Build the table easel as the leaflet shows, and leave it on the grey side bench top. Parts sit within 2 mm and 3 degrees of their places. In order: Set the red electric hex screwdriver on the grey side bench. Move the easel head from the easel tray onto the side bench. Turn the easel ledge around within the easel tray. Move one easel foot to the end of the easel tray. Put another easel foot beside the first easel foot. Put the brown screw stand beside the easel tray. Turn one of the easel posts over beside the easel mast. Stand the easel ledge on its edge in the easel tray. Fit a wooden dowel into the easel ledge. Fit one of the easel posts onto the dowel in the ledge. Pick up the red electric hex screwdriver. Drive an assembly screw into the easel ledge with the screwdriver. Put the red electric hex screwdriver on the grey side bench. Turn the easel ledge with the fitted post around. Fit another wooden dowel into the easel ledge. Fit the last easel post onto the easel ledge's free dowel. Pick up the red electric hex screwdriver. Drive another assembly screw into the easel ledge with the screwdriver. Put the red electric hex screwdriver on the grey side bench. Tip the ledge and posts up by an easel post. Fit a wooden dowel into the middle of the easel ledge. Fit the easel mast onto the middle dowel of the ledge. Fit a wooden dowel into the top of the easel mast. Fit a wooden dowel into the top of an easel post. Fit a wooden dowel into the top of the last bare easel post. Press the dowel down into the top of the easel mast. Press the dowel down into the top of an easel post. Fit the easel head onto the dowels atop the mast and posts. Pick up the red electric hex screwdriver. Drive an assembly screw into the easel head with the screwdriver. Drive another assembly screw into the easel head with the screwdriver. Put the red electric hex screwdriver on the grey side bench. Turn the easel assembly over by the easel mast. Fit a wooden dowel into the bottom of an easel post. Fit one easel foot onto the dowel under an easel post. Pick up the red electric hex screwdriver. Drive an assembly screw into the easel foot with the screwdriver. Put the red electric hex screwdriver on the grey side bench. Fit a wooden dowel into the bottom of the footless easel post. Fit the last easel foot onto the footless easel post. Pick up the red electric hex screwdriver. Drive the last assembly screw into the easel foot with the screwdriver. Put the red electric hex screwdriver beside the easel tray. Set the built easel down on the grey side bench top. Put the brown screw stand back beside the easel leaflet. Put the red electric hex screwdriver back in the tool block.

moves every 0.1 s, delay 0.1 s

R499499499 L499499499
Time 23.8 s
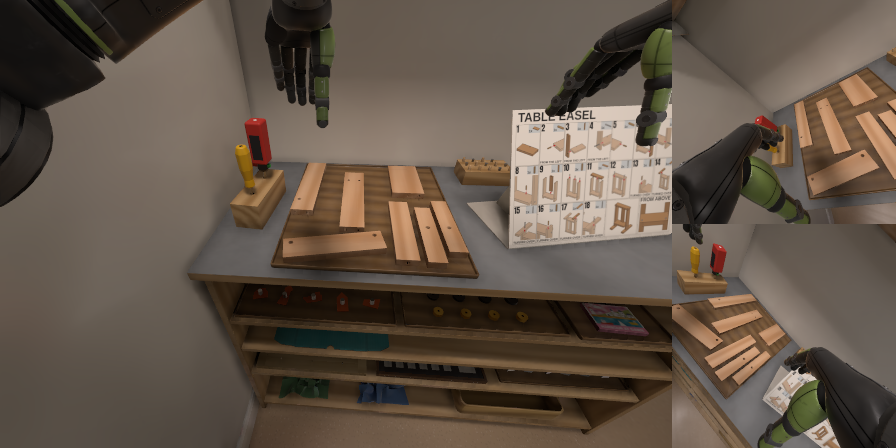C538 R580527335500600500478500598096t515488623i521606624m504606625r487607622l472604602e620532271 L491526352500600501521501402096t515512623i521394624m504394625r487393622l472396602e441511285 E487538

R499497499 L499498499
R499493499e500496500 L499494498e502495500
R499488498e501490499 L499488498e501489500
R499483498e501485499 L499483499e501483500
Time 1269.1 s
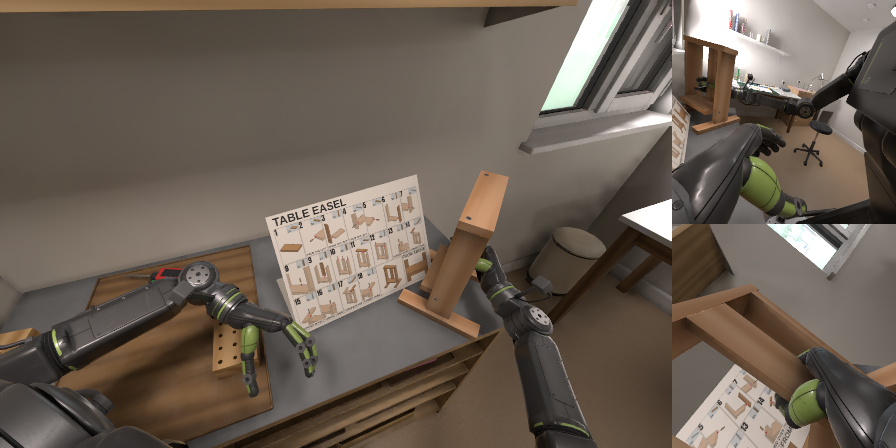C540 R572618370419491558559493581000t517541619i522558622m505544619r488547616l473594607e574620251 L477619293531554421405521477079t515500625i521407626m504406626r488406622l473405607e384594276 E522540

R501504500499503501500
hold
R501503499500501501500
hold
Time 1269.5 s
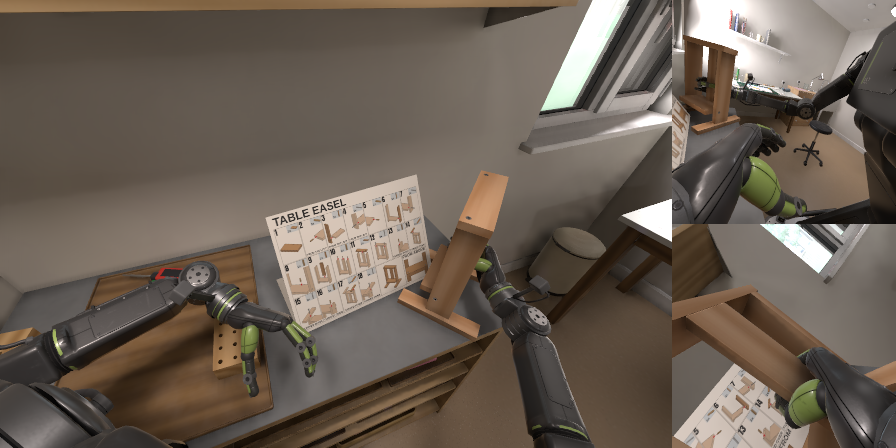C540 R572618370420491560560493579000t517541619i522558622m505544619r488547616l473594607e574621250 L477619293531554421405521477079t515500625i521407626m504406626r488406622l473405607e385595276 E522540

Rt499524489i499491497r501498499l501498501
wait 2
R501502499t501529486i499488496m500495497r500497498
R501502499501501502500t501524489i499490497
Rt500508497i500497499m500499499r500499500l500499500
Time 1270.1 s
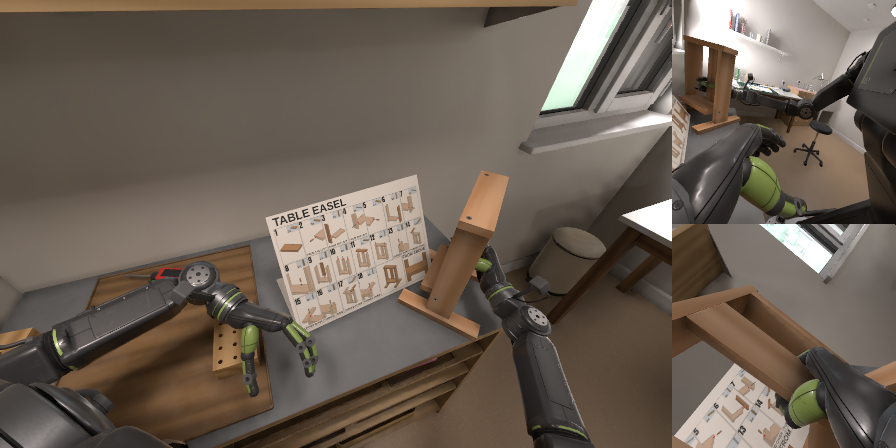C540 R572618370421490560561493579000t517542618i521557622m504542618r489546615l473594608e573621250 L477619293531554421405521477079t515500625i521407626m504406626r488406622l473405607e384594276 E522540

Rt500498500i500501500m501502501r500502501l500501500
Rt500497500i500503500m501505501r500504501l500503499
Rt499497500i500504500m501506501r500506501l500504498
R500502498t498480504i500521503m502527505r500524504l500508496
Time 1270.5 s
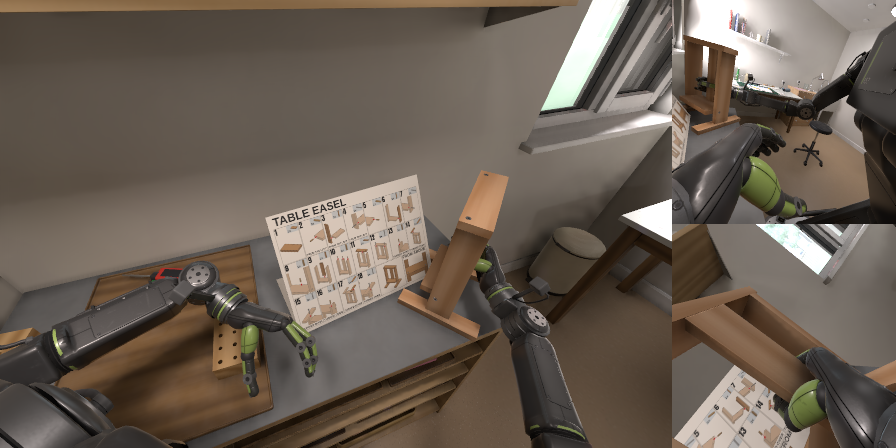C540 R572618370421490560561493579003t518536619i521561622m505547619r489550616l473596606e573621250 L477619293531554421405521477079t515500625i521407626m504406626r488406622l473405607e384594276 E522540

Rt497461504i500539502m501539506r499540505l500508496
Rt498455501i499535501m499532505r499530504l499508496
Rt499480500i499512500m498522501r499520501l499505497
Rt500499500i500496500m498511500r500509500l499501499
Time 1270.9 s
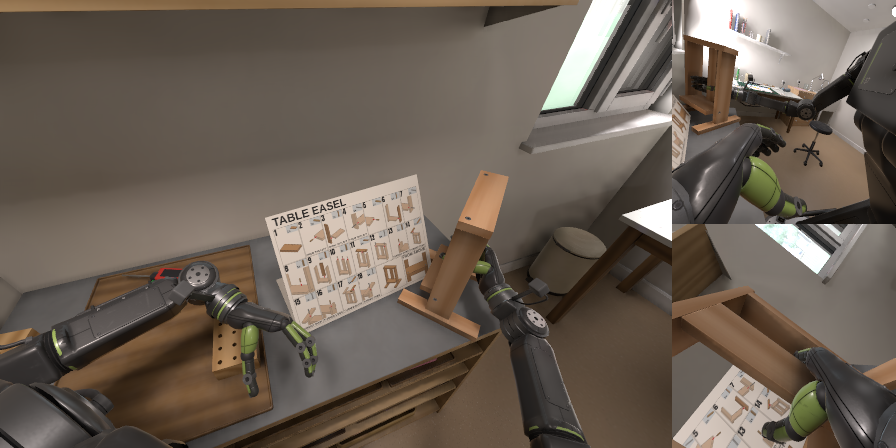C540 R572619370421489561561494579085t515493623i521599625m505587626r488588622l472605602e573621250 L477619293531554421405521477079t515500625i521407626m504406626r488406622l473405607e384594276 E522540

Rt500507501
Rm499503500
Rr500501500
hold
Rl499504498
Rl499505497 L499499500t500507500i500493500m500493500r500493500l499494497
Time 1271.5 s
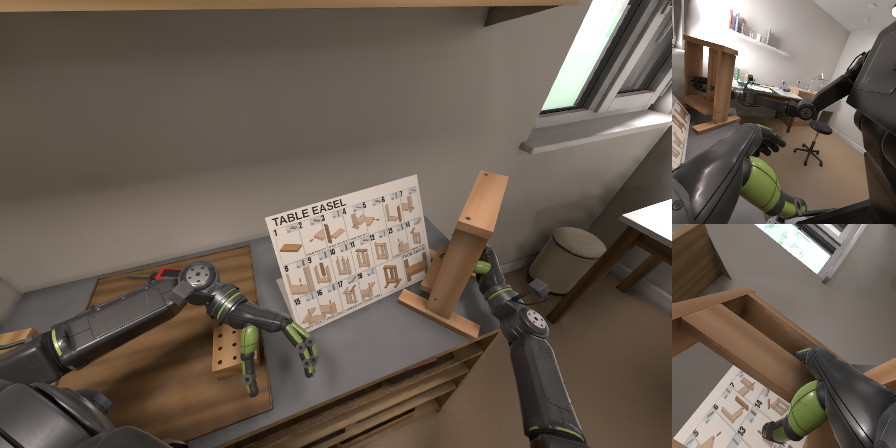C540 R572619370421489560561494579078t515500624i521593625m504593626r488593622l473602604e573621250 L477619293531554421405521477079t515500625i521407626m504406626r488406622l473405607e384594276 E522540

R504499497l499503498 L493501505504499502500t500512499i500489499m500487500r500487500l499491495
R508499494 L485504511507498504500i500490498
R511498492l500501500 L477506518510497506500l500494497
R512498492 L471507522513496508500
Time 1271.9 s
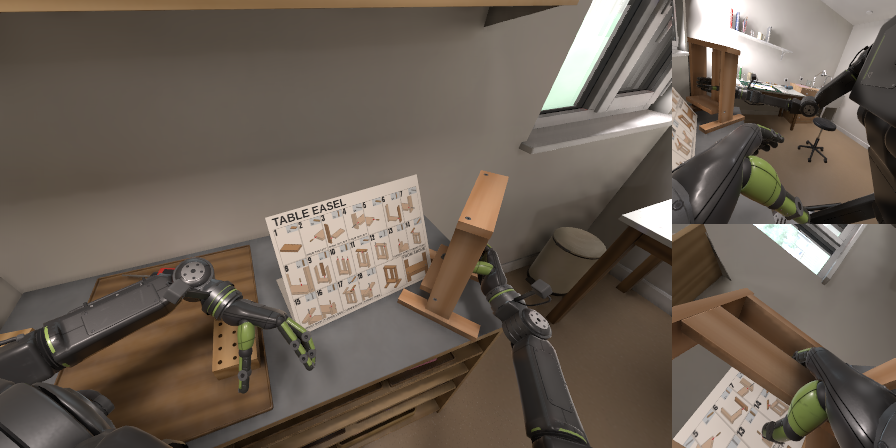C540 R574619369421489561561494579078t515500624i521593625m504593626r488593622l472603603e574622248 L472621297530560426405519477096t515512623i521396625m504394626r487394622l472400604e381590275 E522540

R516498489l500499500 L468508524515495509500
R521499486l500497502 L468509525515496509500
R523499484l500496503 L469509524514496508500
R523499484l500495503 L470510524513496507500
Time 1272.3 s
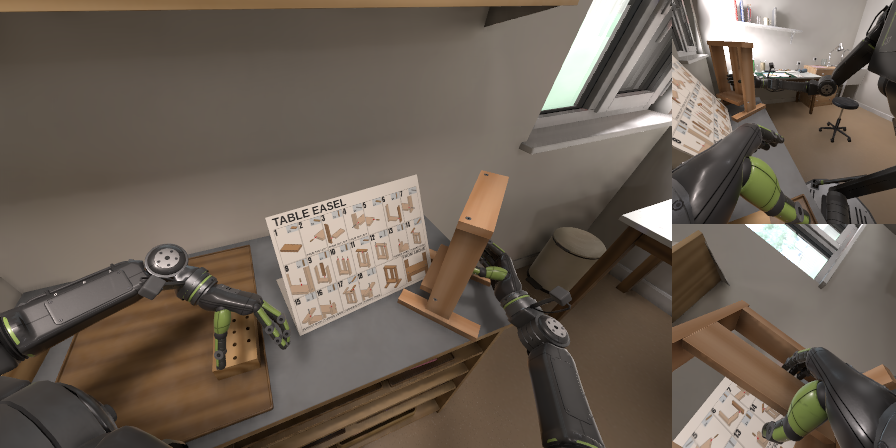C540 R581618364421489561561494579078t515500624i521593625m504593626r488593622l472602603e578622245 L458625309526578443404513473096t515512623i521397625m504394626r487393622l472396602e378583272 E522540

R519499487l500494503 L473511521510497506500
R515498490l500495502 L476511518507498505500e499496501
R510499493 L478512517505499504500
R506499496 L480512516505499503500
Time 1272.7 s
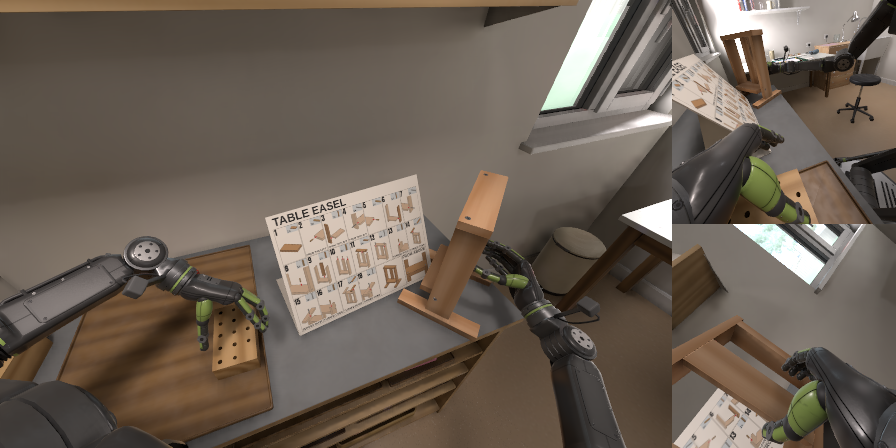C540 R589618359421489561561494579078t515500624i521593625m504593626r488593622l472595607e581622242 L446631320522587456405509470096t515512623i521397625m504394626r487393622l472396602e377582271 E522540

L483510514504499502500
L487508510503499502500
L492505506
L496502503502500501500
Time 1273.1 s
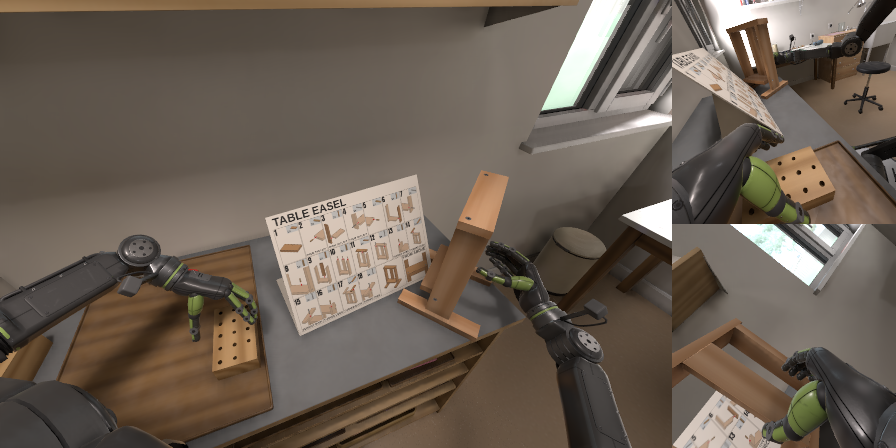C540 R590619359421489560561494579078t515500624i521593625m504593626r488593622l472595607e582622242 L439636326521590461405508469096t515512623i521397625m504394626r487393622l472396602e378583272 E522540

L498500500
hold
hold
hold
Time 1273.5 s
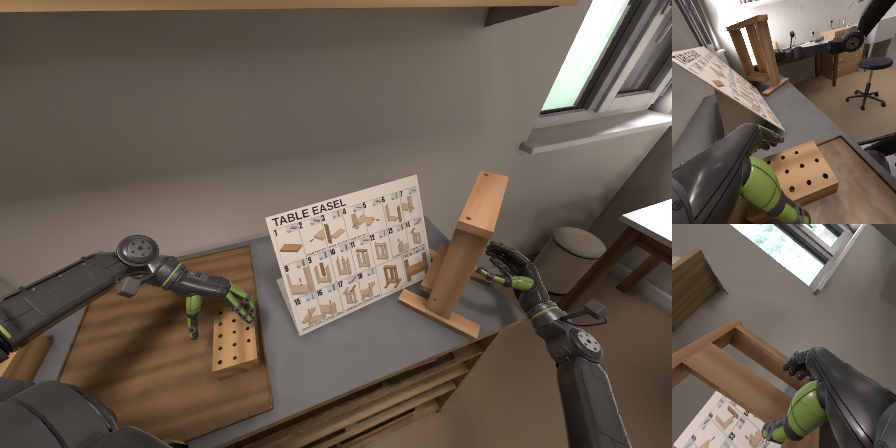C540 R590619359421489560561494579078t515500624i521593625m504593626r488593622l472595607e582622242 L438636327520590462405508470096t515512623i521396625m504394626r487393622l472396602e378583272 E522540

hold
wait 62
R501497490499497500500t500502500i500498500r500496500l500497502 L504506502500501500500
R502494480498495500500t500513501i500492501m500497500 L507513504499502500500
R504492471496492501500t500504500i500497500m500496500e522500473 L508516504500502500500
